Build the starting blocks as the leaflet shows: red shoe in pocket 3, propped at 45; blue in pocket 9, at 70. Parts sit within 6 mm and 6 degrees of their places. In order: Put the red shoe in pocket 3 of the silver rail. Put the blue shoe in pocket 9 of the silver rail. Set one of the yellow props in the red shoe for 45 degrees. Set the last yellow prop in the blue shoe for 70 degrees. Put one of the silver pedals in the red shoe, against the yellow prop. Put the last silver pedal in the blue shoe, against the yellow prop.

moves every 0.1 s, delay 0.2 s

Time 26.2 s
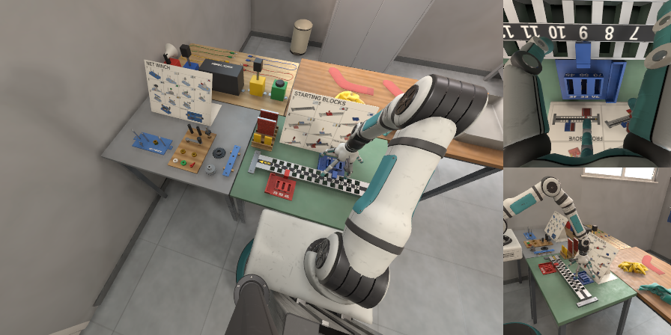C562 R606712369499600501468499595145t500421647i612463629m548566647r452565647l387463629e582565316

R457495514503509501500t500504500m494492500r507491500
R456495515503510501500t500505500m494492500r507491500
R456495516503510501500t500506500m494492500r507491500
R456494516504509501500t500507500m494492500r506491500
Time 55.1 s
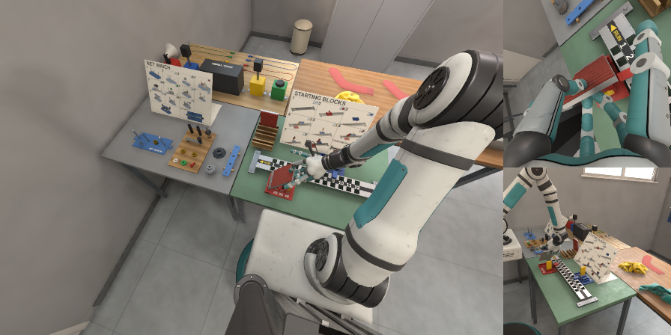C562 R545691342432572515568569475010t500486646i597469642m507510645r493510645l410471645e575549303

R501506498
R501501499
hold
hold
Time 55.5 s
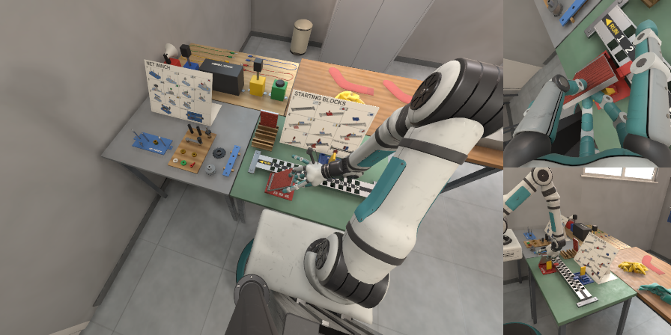C562 R545695341432571517566570473010t500486646i597469642m507510645r493510645l410471645e577552306

R501499499
R501500500501500502500
R501501500501500503500t500527480m497481489r503479488
R501501500
R501502499500500502500
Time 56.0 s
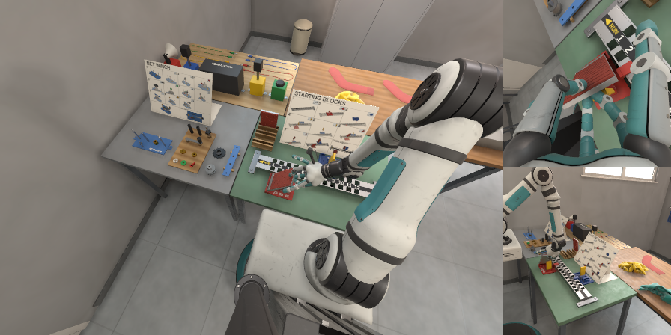C562 R545696341431570517565571474010t500486646i597469642m507510645r493510645l410471645e578554307

R501502499
R501502500
R502501502m498481490r502479489
R502501501501500501500
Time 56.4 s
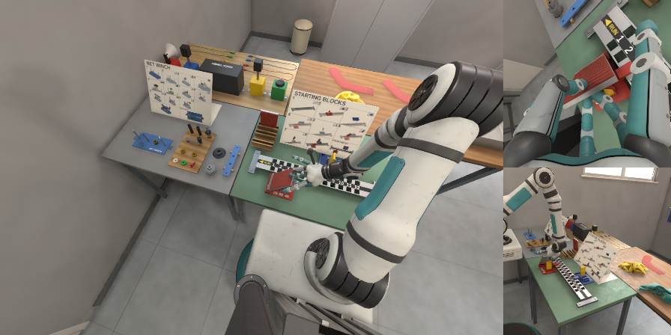C562 R545697341430569517564572474010t500486646i597469642m507510645r493510645l410471645e579555308

R501502500502500500500
R500503498503500500500
R500503496503500501500
R501503496503501501500
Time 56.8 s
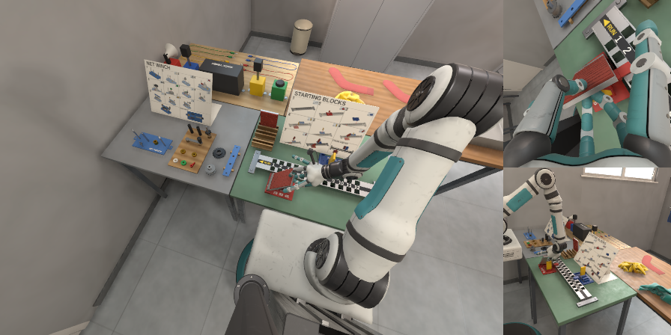C562 R546699342430569518565572475010t500486646i597469642m507510645r493510646l410471645e580557309

R501503496503501501500
R501503495503500501500
R502503495503500502500
R503502495503500503500
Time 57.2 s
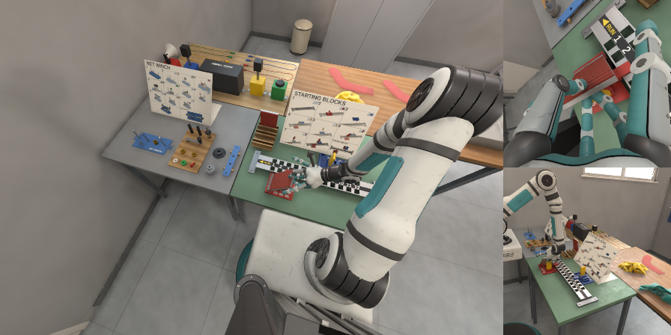C562 R546701341430568521564573477010t500486646i597469642m507510645r493510646l410471645e582559310

R503502495502500504500t500527479m499481490r501479488
R503502497
R502500498501500502500
hold
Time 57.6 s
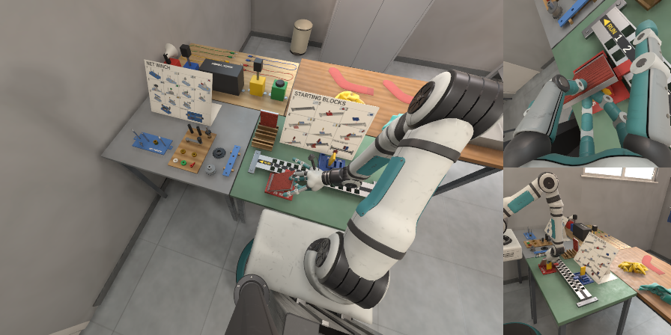C562 R546702339427565523561576480010t500486646i597469642m507510645r493510646l410471645e585561311

hold
R501499499
hold
Rm500481490r500480489
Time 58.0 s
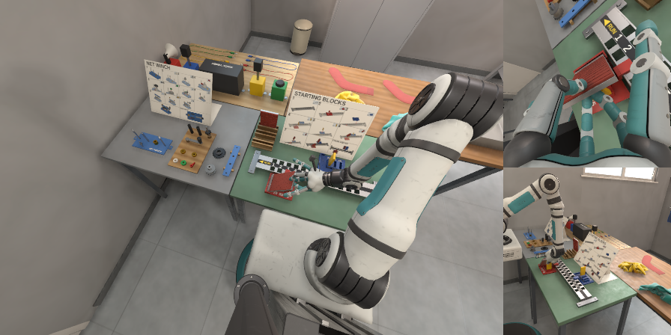C562 R547703339427564524561577480010t500486646i597469642m507510645r493510646l410471645e586562311

R500499499
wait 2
Rt500527480m499483491r501481490
R501499499t500514492m499493497r500490496
Rt500499500m500499500r500499500
R501499499m501500500r500501500
R502498499t500500499m501501500r499501500
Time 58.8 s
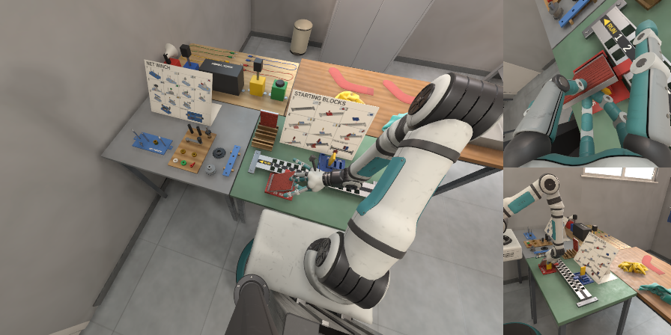C562 R547703339427564524561577480010t500486646i597469642m507510645r493510646l410471645e586562311

R503497498t500501499r499501500
R506494498500500500500t500500499m501501499r498501499
R515484496500499499500t500495499i502499499m504504499r496504499l497499499
R523475498500497498500t500491500i509497494m507508500r493509500l488496493
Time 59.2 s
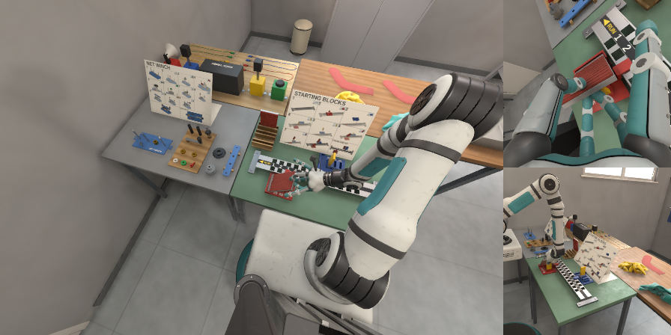C562 R548702339427564524560577480015t500484646i597469642m508512646r492512646l410471645e586561310

R518473514499492496500t500488501m509512501r491512501l484495491
R507477532498486492500t500489501m508511501r492511501l485495490
R494482546498480488500i509497492m505507501r495506501l488496491
R486485552499476486500l495499496
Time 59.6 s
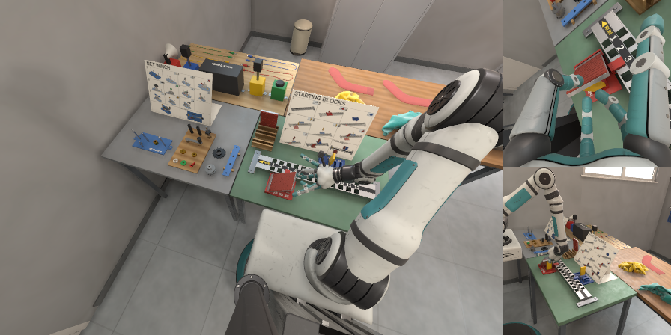C562 R555693343428567517566574485037t500474646i603467638m515521646r484521646l397466638e582553305

R482488554500475485500l494498494
R480490553501475485500i507498494l496499496
R479491551503475486500
R479492551505475486500i504499496l496499496
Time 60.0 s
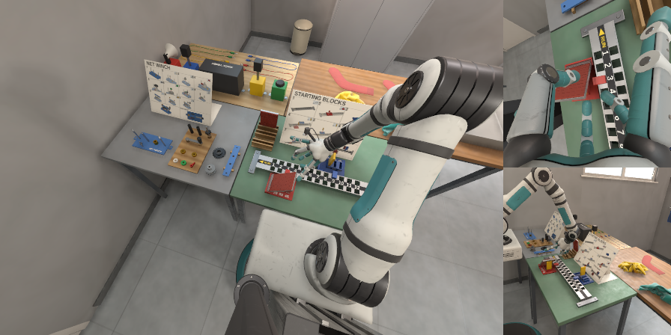C562 R550687365442581493581558510047t500469647i607465634m519526646r481525647l390464632e567555312

R479493551506476486500i502499498l496499496
R478493550507476487500i502499498
R478494550509475488500
R478494550510475488500i502499498
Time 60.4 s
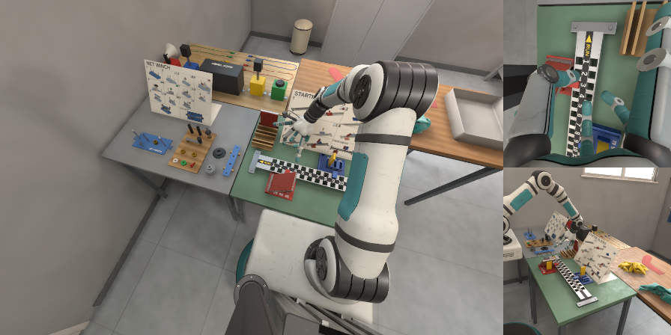C562 R541685387466592481581539544047t500469647i611464631m519526646r481525647l390465632e555563321

R478494550511475489500
R478494550512475491500
R479495550513475492500
R481497549514476493500
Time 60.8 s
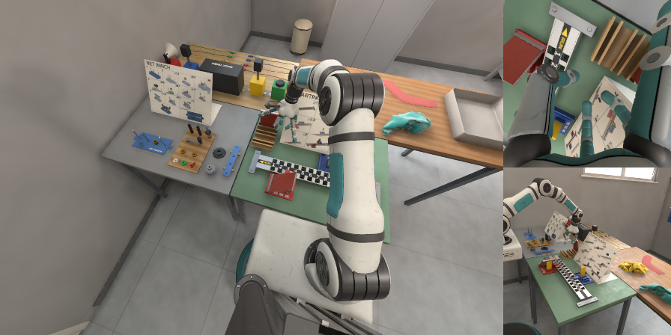C562 R532683409489598486563518576047t500469647i613463629m519526646r481525647l390465632e545575328

R483501545513479495500
R486506539510484496500
R492511526506491498500
R498513512503496500500
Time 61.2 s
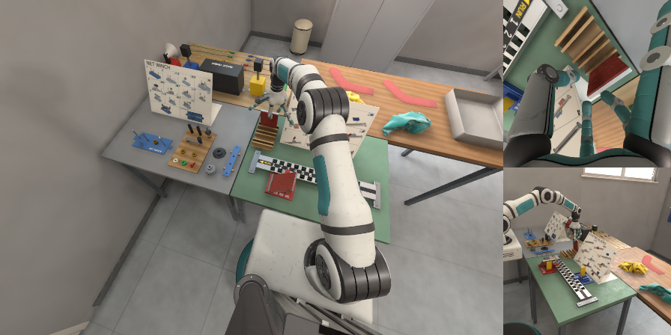C562 R524683430501600502535498594047t500469647i613463629m519526646r481525647l390465632e538590333

R501507503
hold
hold
hold
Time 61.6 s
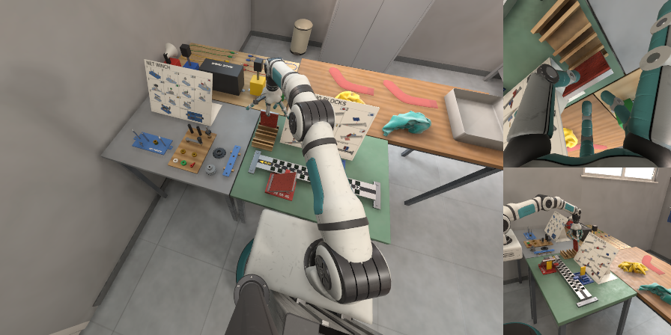C562 R522687436502600506529494596047t500469647i613463629m519526646r481525647l390465632e538596335

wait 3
R501498498
hold
R501498498
hold
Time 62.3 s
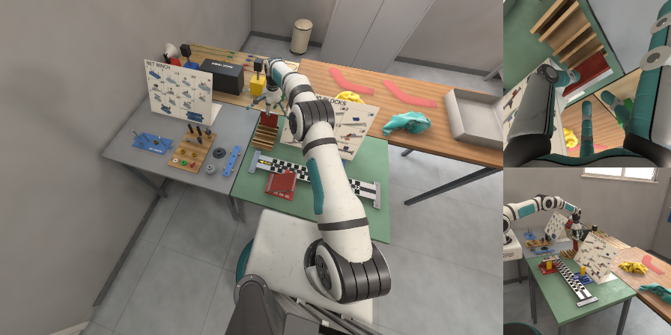C562 R522687436501600506529494596047t500469647i613463629m519526646r481525647l390465632e538596335

hold
R501505497502500499500t500503500m498498500r502497500l497499497
R501511496t500507500m496495500r505495500
R500513496502500500500t500510500m494492500r506492500
R501511498t500511500m493491500r507491500
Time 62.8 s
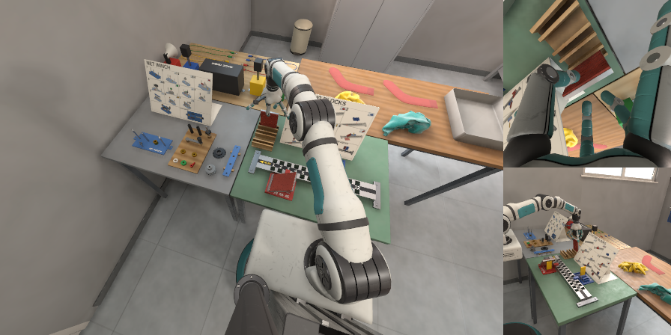C562 R523689435502600507529492595045t500470647i613463629m518525646r482524647l390465632e537595335

R501507499t500511500m493490500r507490500
R501504499t500511500m493490500r507490500
Rt500503498m498497498r502497498
Rt500511493i498501502m494492494r507491493l499499499
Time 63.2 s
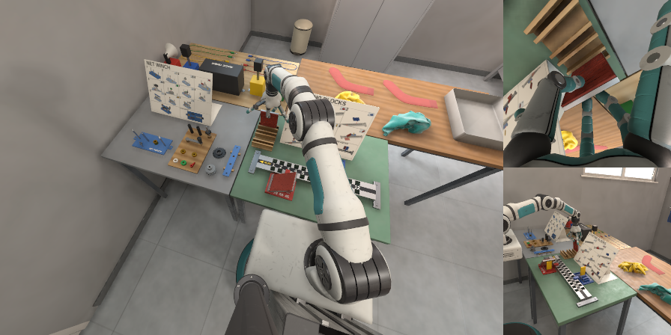C562 R523693435502600509529491595020t500483647i613463629m511515647r489515647l390465632e537596335

Rt500520486i495502505m490486489r511485488l502500501
Rt500525483i493503506m488482487r513481486l505501504
Rt500524483i493502506r511482486l506502505
Ri494502505m490483488r510482487l505502504
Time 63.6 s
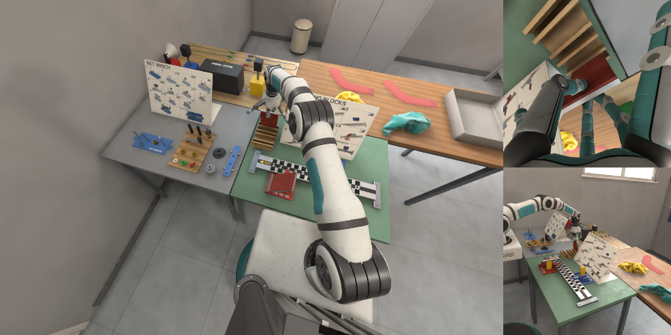C562 R523694435502600509529491595011t500487645i610464632m507511645r493511645l392465634e537596335

Ri494502505
Ri494502504l502501501
hold
hold
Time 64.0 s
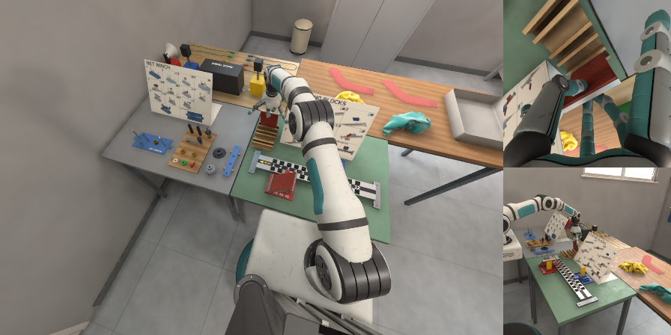C562 R523694435502600509529491595010t500487645i603467638m507511645r494511645l400467640e537596335

Ri496501503m491483488r509481487l498499499
Ri494502503
R501497498i496501503
Ri499500500
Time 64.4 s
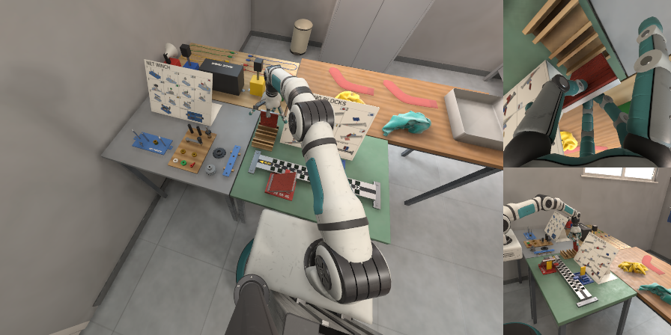C562 R523694435502600509529491595010t500487645i598468641m507511645r493511645l403468642e537596335

Ri499500500m492483488
Ri503499498r508481487
R500497498
R500495498
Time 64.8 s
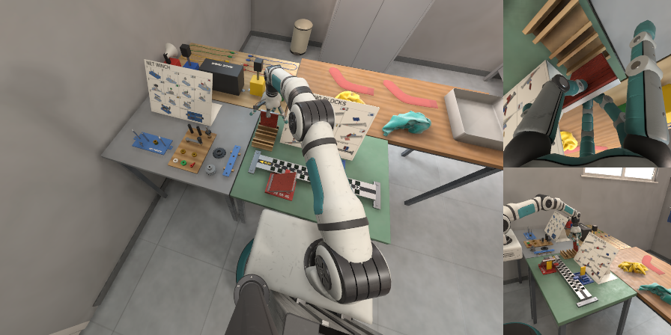C562 R523694435502600509529491595010t500487645i593470645m507511645r493511645l401467640e537596335

R500489498
R500480497
R500465495
R500451493500501500500
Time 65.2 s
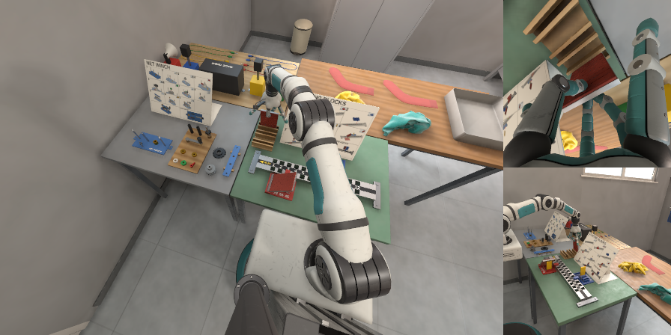C562 R522691435502600509529491595010t500487645i598468641m507511645r493511645l401467640e537593334

R502445489499506500500t500524483m493482488r507480487
R506447484497511500500
R514458475496516501500
R523471467495521501500
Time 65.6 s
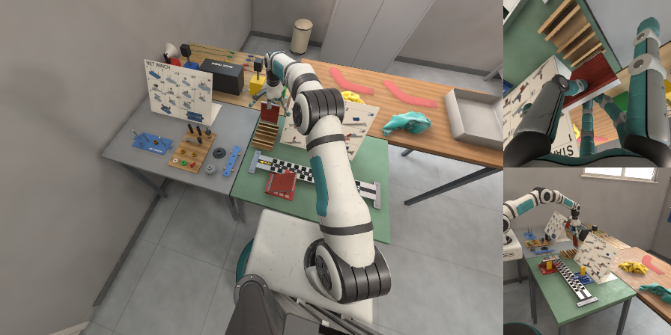C562 R523672432503600508534492594010t500487645i599468641m507511645r493511645l400467640e538579329

R531485462495523502500
R536496461495523502500
R539505462495523503500
R540509465495523503500
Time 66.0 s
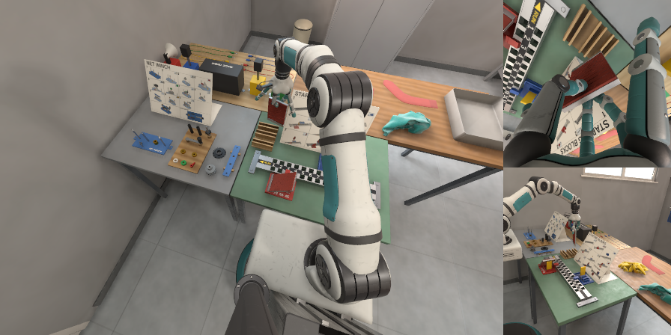C562 R533662418501600501561499579010t500487645i599468641m507511645r493511645l400467640e544564321

R542512467496523503500
R543513469496523503500
R544513470496523504500t500524482m494482488r506480486
R544514472497523504500
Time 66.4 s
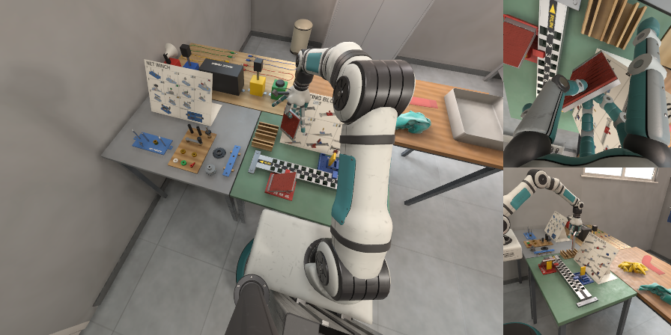C562 R550668403496600495584506553010t500487645i599468641m507511645r493511645l400467640e553557316

R545514473498523504500
R546514474498523505500
R547514475498523505500
R547515476498523505500t500525482m495482489r505480488
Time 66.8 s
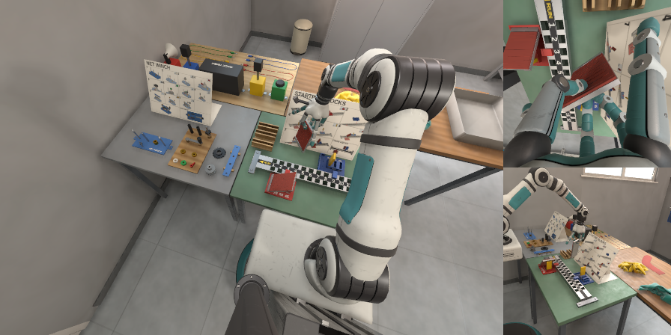C562 R569675392487599493597514521010t500487645i599468641m507511645r493510645l400467640e564555313

R547515478499523505500
R547515479499522505500
R543514482500518504500
R536513485500513502500
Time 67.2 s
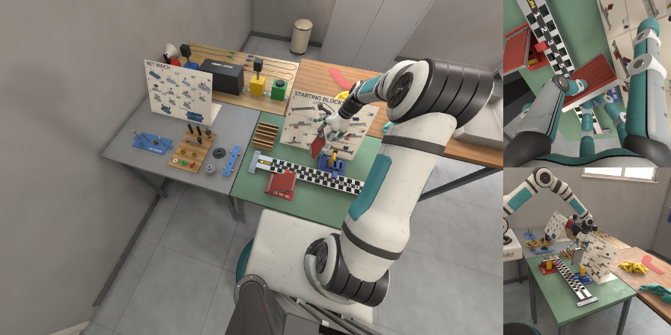C562 R589682383478597498597522486010t500487645i599468641m507511645r493510645l400467640e576556310

R524510490500507501500
R514507494
hold
R501499499
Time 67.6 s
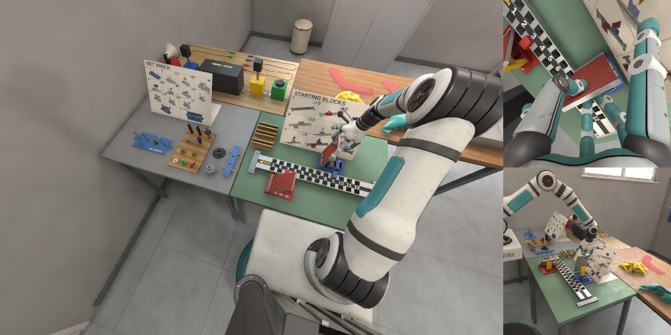C562 R602688378474597501592525470010t500487645i599468641m507511645r493510645l400467640e583559310

R500498499
Rt500526481m496482490r504480488
hold
hold
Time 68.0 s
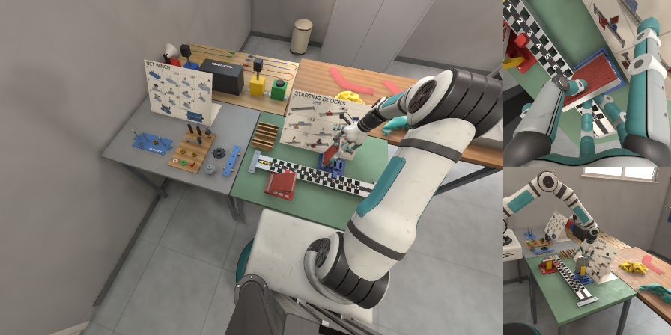C562 R603688378474597501592525471010t500487645i599468641m507511645r493510645l400467640e583559310

R500499499
R499499499
hold
R500498499t500526480m497482489
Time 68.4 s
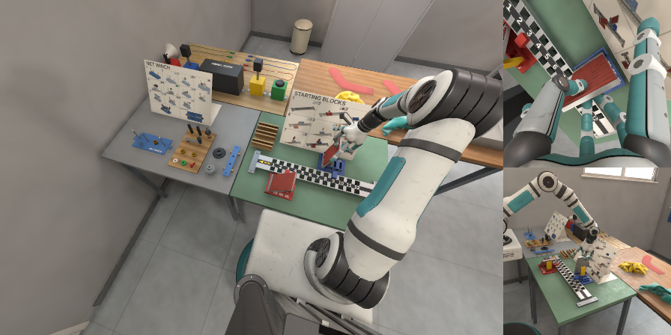C562 R603689378474597501592525471010t500487645i599468641m507511645r493510645l400467640e583559310

hold
hold
hold
R500500500501500501500
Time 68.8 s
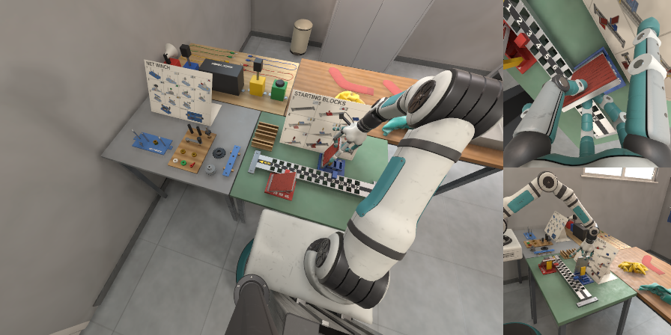C562 R602689378474597501592525471010t500487645i599468641m507511645r493510645l400467640e583559310

R500501500501499502500
R501501499
R501501499500499501500t500526481m498482490r503480488
R501502500
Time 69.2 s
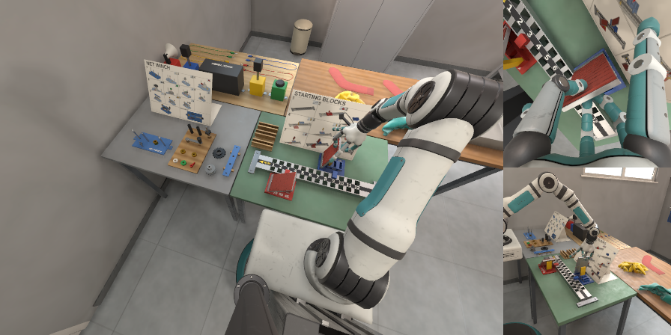C562 R602690378473596501592526472010t500487645i599468641m507511645r493510645l400467640e584560311

R501502501
R501500502
R501500501
R500501499502500500500
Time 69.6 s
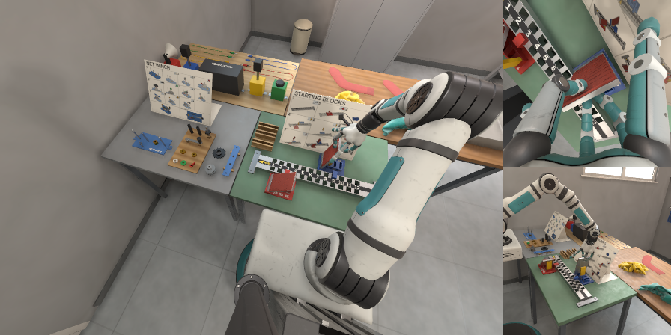C562 R603691379473596501592527472010t500487645i599468641m507510645r493510645l400467640e584562312

R500502497
R500502495503500500500
R501503495503500500500
R501502495503500501500
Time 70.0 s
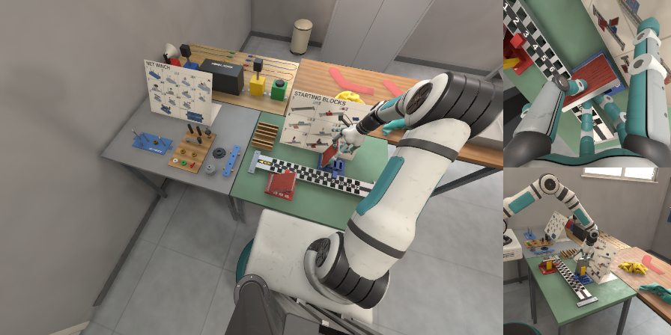C562 R603693378473596504592527473010t500487645i599468641m507510645r492510645l400467640e585562311

R501502495503500501500t500526480m499482490
R502501495503500501500
R503501495503500502500
R504500495502500504500m499482491r502480489
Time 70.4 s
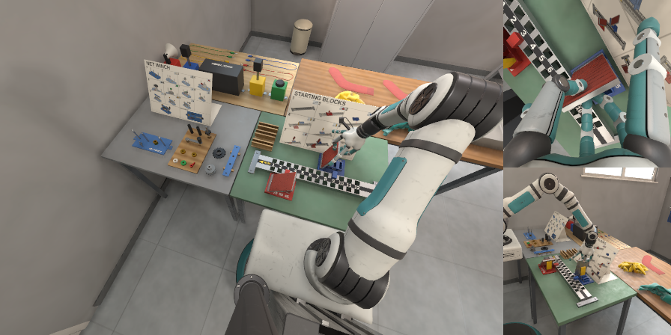C562 R603695377472596508592529474010t500487645i599468641m507510645r493510645l400467640e586561310

R505500496501500505500
R505499497501500505500
R504499498501500503500
hold
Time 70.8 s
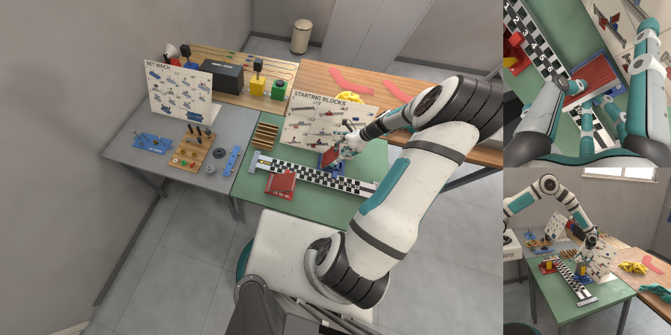C562 R605695376466594510590535475010t500487645i599468641m507510645r492510645l400467640e589563310

hold
hold
Rt500517489m499489495r501487494
Rt500503498m500498499r500498499
Rt500499500m501500500r499500500
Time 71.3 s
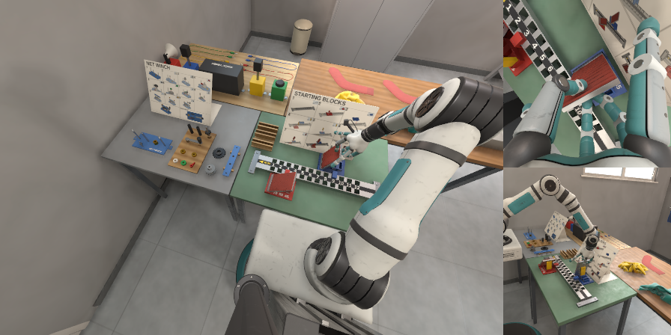C562 R605695376466593510590536475010t500487645i599468641m507511645r492510645l400467640e589563310

R501497498m501501500r499501500
R501495498t500500499
R502492498t500500499m501501499r499500499
R505483497t500497499m503503499r498503499
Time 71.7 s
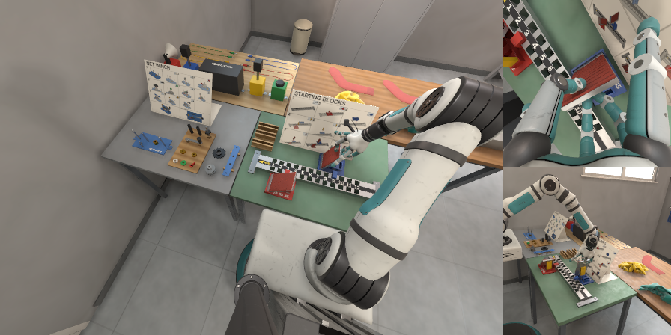C562 R606695375466593510590536475015t500484646i599468641m508513646r491512646l400467640e589562309

R507473495500500499500t500491500i506498495m506507500r494508500l494498496
R501466491499500496500t500488501i505498496m508510502r491512501l491497493
R491463488498500494500t500487501i510497492m508511502r491512501l491497493
R480463485498500493500t500488501m508510501r492510501l493498494
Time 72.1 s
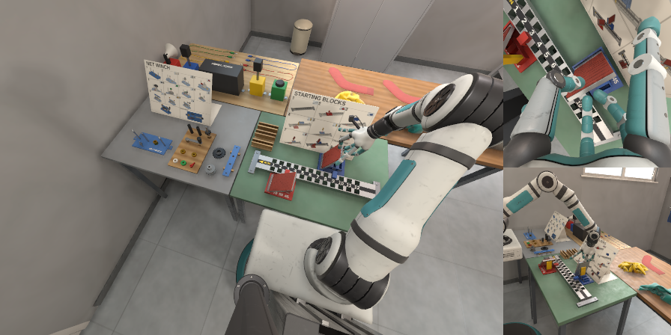C562 R607685374468594510591534475030t500476646i600467640m513518645r487519646l397466637e586556304

R473465483497500492500t500488500m507510500r493509500l494498494
R471470482497500492500t500489500m507510500r493509500l496499497
R471475482497500493500t500489500m507510500r493510500l496499496
R476480485498500494500t500489500i504499497m507510500r493510500
